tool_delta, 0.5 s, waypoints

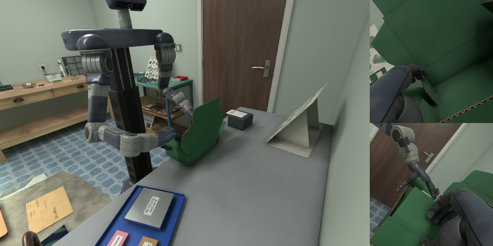R -73 422 652, 36 84 42, 54 -55 64, 34, tips 15 22 124, 21 70 125, 4 71 125, -13 73 122, -28 75 109. L 60 477 833, 17 93 -32, -74 33 59, 96, tips 15 25 115, 21 -119 116, 3 -120 117, -12 -120 114, -28 -115 94. Base. Camera 1305, -2 44 90, 100 5 0

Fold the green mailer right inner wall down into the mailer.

R500487553537500500502t500500500i500502500m500501500r500500500l500500500 L498502505497500500500t501501501i500500500m500509502l500499499
